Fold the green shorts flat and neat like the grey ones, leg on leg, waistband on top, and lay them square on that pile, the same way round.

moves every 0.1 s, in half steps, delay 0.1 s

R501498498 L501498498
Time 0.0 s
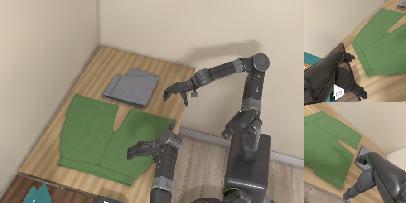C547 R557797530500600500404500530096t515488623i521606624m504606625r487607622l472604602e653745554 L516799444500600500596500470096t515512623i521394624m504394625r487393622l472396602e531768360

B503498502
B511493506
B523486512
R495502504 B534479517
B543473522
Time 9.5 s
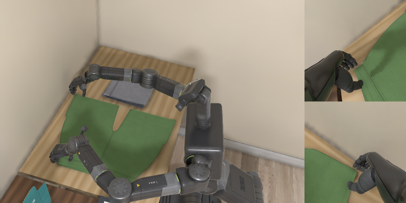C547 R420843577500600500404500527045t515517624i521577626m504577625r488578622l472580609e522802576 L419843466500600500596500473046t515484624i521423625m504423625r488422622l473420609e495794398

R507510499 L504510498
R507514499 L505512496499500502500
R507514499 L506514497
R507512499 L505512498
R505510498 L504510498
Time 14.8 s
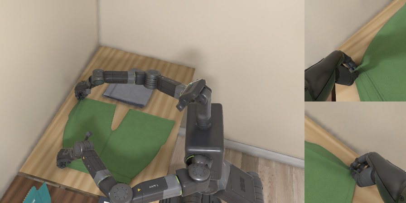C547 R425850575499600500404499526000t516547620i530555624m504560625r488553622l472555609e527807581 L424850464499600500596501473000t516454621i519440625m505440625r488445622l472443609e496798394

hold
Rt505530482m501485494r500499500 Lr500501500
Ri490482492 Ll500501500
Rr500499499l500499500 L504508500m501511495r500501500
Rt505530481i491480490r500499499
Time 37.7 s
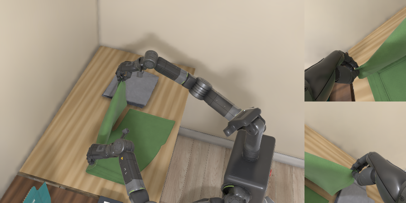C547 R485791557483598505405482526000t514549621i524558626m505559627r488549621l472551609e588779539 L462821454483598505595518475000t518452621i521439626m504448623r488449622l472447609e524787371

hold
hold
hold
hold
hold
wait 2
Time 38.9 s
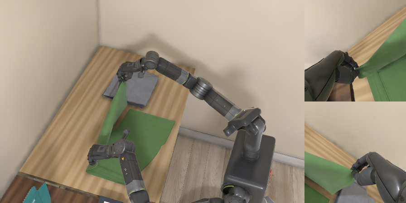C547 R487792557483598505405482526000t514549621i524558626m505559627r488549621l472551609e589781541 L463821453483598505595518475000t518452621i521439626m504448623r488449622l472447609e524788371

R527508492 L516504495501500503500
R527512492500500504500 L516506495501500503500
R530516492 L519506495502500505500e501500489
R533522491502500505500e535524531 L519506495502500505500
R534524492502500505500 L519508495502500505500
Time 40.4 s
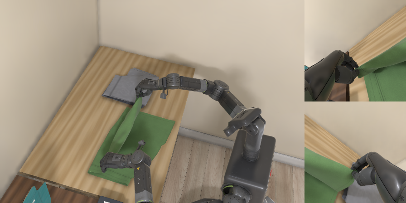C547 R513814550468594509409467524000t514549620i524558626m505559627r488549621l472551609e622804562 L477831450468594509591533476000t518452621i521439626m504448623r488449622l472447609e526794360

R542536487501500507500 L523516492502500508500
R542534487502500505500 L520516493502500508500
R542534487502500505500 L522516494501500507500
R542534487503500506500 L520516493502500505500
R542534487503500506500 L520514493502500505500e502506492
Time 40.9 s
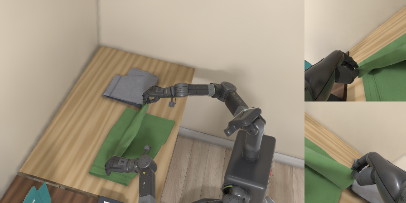C547 R523823548462592510411461524000t514549620i524558626m505559627r488549621l472551609e635808564 L482835449462592510589539476000t518452621i521439626m504448623r488449622l472447609e527798358

R541532489502500505500 L518512492502500505500e503508495
R538532489502500505500 L519510495503500506500e503508495
R538530489502500505500 L519512495503500506500
R536530489502500505500 L517514494502500505500
R536528489502500505500 L516512493502500505500
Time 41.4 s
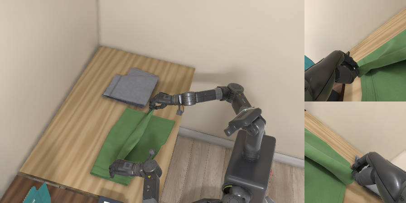C547 R532831545458590512413457523000t514549620i524558626m505559627r488549621l472551609e644810565 L486839448458590512587544477000t518452621i521439626m504448623r488449622l472447609e528799357

R534526489500500504500 L515510495502500505500
R533526491500500504500 L515510495502500505500
R530524492502500505500 L515510495
R528522491 L514510496500500504500
R526520492501500503500e525492500 L512508495502500505500
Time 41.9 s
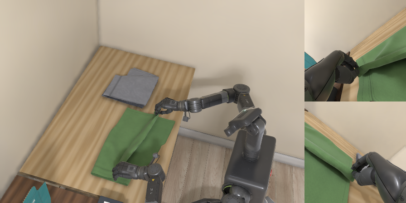C547 R540838543454588513415452523000t514549620i524558626m505559627r488549621l472551609e654811565 L489842447454588512585547477000t518452621i521439626m504448623r488449622l472447609e528802356

R525518493501500503500 L509506496
R522516494501500503500 L507504495501500503500
L506502497
R505502498
hold
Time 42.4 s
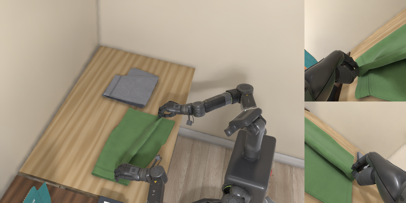C547 R544842542452587513416451523000t514549620i524558626m505559627r488549621l472551609e659809565 L491844446452587513584550477000t518452621i521439626m504448623r488449622l472447609e529804355

hold
hold
R501496498
hold
R499496497
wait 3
R505500498 L503500495
R509504496 L507502492
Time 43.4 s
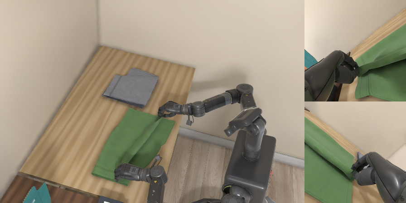C547 R544842542452587513416451523000t514549620i524558626m505559627r488549621l472551609e659810565 L491843446452587513584550477000t518452621i521439626m504448623r488449622l472447609e529804355

R512508495501500503500 L509504492502500501500
R510508494 L508504493t503469479
Rt505521488i496480491m500487493r500502500l500502500 Lt502477487i499523491m501504498r500498500l500499500
R504500498t502503499i497491496m499493496r500506500l500506500 L505500496t499496498i499512496m500498500r500495500l500495500
R505498498t501486504i498501499m499501498r500511500l500508500 Lt496513503i498501499m500492502r500492500l500493500
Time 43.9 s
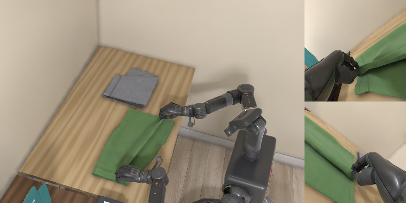C547 R546844541451586513417450523000t514549621i524558626m504559627r488551621l472554609e661810564 L492845445452586513583550477000t519453622i525440626m504447624r488447622l472445609e529805354

Ri497499499m500498498r500507500 Li496503499m500494502r500494500
Rt502481503i498505499m501505499r500509500l500507500 L504498498t497518502i498496499m500489502r500492500l500493500
R504498498t501493501i499502500m501502500r500502500l501504500 Lt499507501i499499500m500497501r500497500l500497500
Rt500493500i500507500m500507500r500506500l500508500 L504498498t500507500i500494500m500494500r500494500l500493500
Rt500499500i500503500m500503500r500503500l500504500 Lt500501500i500498500m500499499r500497500l500497500
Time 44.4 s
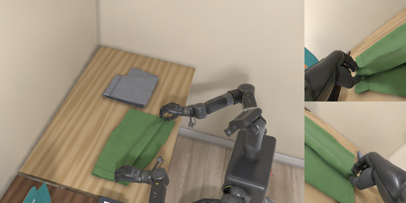C547 R547844541451586513417450523017t515530624i521562625m504562625r487562621l472564609e662809564 L493845445452586513583550477017t515470625i521438625m504437626r488438622l472436609e530805354

R504498498t500494500i500508500m500507500r500508500l500508500 L504498498t500506500i500492500m500493499r500492500l500492500
Rt500494500m500506500 Ll500494500
R504496498 L504498498
R504496498t500498500r500502500
Rl500501500
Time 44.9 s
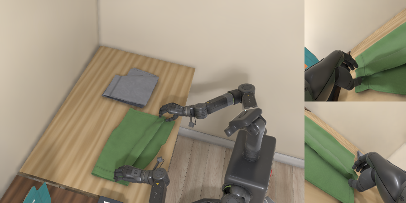C547 R547844541451586513417450523031t515524624i521569625m504570625r487570621l472572609e662809564 L493845445452586513583550477030t515476625i521431625m504430625r488430622l472428609e530805354

L503498499
hold
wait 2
R497496498498500495500t500497500i500503500m500503500r500503500l500503500 L500494500498500495500t500504500i500497500m500497500r500497500l500496500
R492492498497500489500 L502492501497500489500t500502500i500498500m500498500r500498500l500498500
R490492497496500486500t500494500i500506500m500506500r500505500l500506500 L502492501496500486500t501506500i500494500m500494500r500494500l500494500e494480506
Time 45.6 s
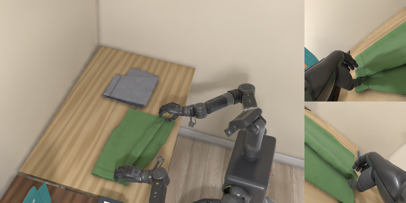C547 R547844541454588513415452523034t515522624i521571625m504572625r487572621l472574610e662809564 L493844445454588513585548477034t514477625i521429625m504429625r488428622l472426609e530805354

R490494497497500485500t500498500i500502500m500502500r500502500l500502500 L502492501496500486500t501502500i500498500m500498500r500498500l500499500
R490494497497500485500t500494500i500506500m500506500r500506500l500506500 L500492500496500486500t500507500i500494500m500494500r500494500l500494500
R491492495496500486500t500498500i500502500m500502500r500502500l500502500 L502494501495500484500t500502500i500499500m500499500r500499500l500498500
R493494496496500486500t500493500i500507500m500507500r500507500l500507500 L502494501495500484500t500507500i500494500m500494500r500494500l500493500
R495496497496500486500t500498500i500502500m500501500r500502500l500501500 L501494503496500486500t500502500i500498500m500498500r500498500l500499500
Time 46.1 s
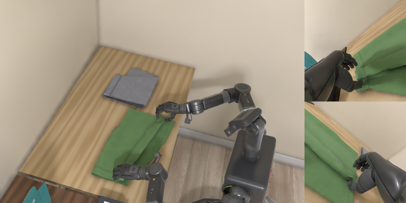C547 R545843540465593510410464525046t515516624i521577625m504578625r487578621l472580610e655809565 L494844445466593509590535475045t515483625i521423626m504423625r488423622l472420610e528801355

R495496497496500486500t500493500i500506500m500506500r500506500l500506500 L499496502496500486500t500506500i500493500m500493500r500493500l500495500
R495496497496500486500t500498500i500502500m500501500r500501500l500501499 L500496500496500486500t500502500i500498500m500498500r500498500l500499500
R495496497496500486500t500493500i500507500m500507500r500506500l501506499 L500496500496500486500t500507500i500494500m500494500r500494500l500494499
R495496497497500485500t500498500i500502500m500502500r500502500l501501499 L502498501496500486500t500502500i500498500m500498500r500498500l500498499
R495496497496500482500t500494500i500506500m500506500r500507500l500505499 L501498503496500482500t500507500i500493500m500494500r500493500l500493499
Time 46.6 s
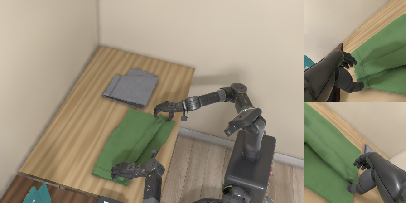C547 R543843540479597506406478526063t515508625i521586625m504586625r487586622l473588609e648810565 L494843446479598505594522474061t515491625i521415626m504415625r488415622l472413609e527799357

R496498495494500478500 L499498502494500478500m500495500
R497500498493500475500 L499498502493500475500
R497502498493500475500r500501500l500501500 L499502502493500475500
R496504495492500477500 L499504502495500476500e495488513
R496506495494500478500e461494496 L498504499494500478500
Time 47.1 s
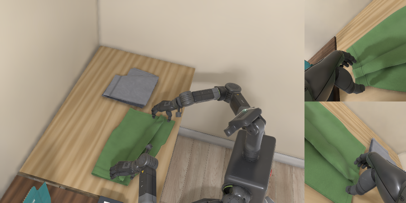C547 R543844539497600501404497526070t515504625i521589625m504589625r487590622l472592608e640810565 L495844447497600501596503474071t515496625i521410626m504410625r487410622l472408608e526797360

R497506498495500476500 L498504499494500478500
R499504497494500478500 L500506500494500478500
R507502495496500486500 L505504498496500486500
R515500495498500495500 L511500497498500495500
R520498493 L515498495
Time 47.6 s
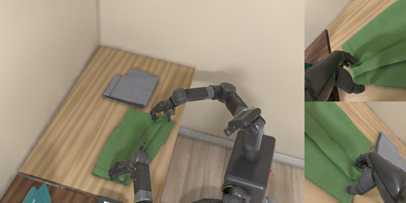C547 R543846539513599496404514526070t515504625i521589625m504589625r487590622l472592608e633809564 L495846447513599496596486474071t515496625i521410626m504410625r487410622l472408608e525796363

R522496494 L515498495
R520498493 L513498494
R519498495 L513498494
R520498493 L515498495
R522498494 L515498495
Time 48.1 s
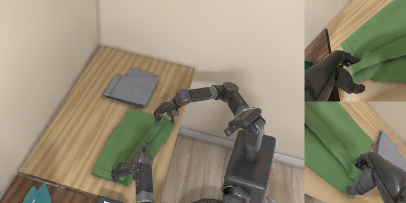C547 R548846537513599496404514526070t515504625i521590625m504589625r487590622l472592608e636808565 L499846445513599496596486474071t515496625i521410626m504410625r487410622l472408608e526796361

R520498493 L515498495
R520498493 L515498495
R520498493 L515498495
R522498494 L513498494
R522496494 L515498495
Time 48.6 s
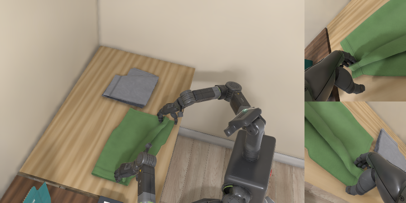C547 R553846536513599496404514526070t515504625i521590625m504589625r487590622l472592608e641808565 L502846444513599496596486474071t515496625i521410626m504410625r487410622l472408608e526796360

R520496493 L515498495
R520498493 L515498495
R519498495 L514498496
R512498495 L509498496
L504498498
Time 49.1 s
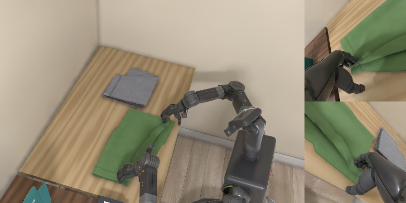C547 R558846535513599496404514526071t515504625i521590625m504589625r487590622l472592608e645807566 L505846444513599496596486474071t515496625i521410626m504410625r488410622l472408608e527796359

R501498498
hold
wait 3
R509498496 L506498497
R516498495 L512498495
R520498493 L515498495
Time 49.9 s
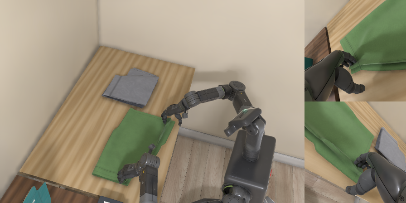C547 R559846534513599496404514526071t515504625i521590625m504589625r487590622l472592608e646806566 L506846443513599496596486474071t515496625i521410626m504410625r488410622l472408608e527796359

R520498493 L513498494
R520500493 L512498495
R519498495 L512498495
R519498495 L515498495
R520498493 L515500495
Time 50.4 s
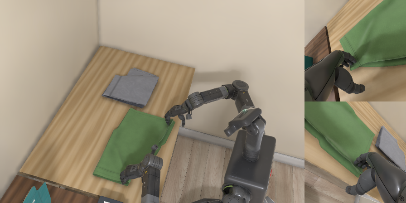C547 R564846533513599496404514526071t515504625i521590625m504589625r487590622l472592608e651805566 L509846442513599496596486474071t515496625i521410626m504410625r488410622l472408608e527797358

R520498493 L515500495
R520498493 L512498495
R520498493 L512498495e501492498
R519498495 L515498495
R519498495 L515498495
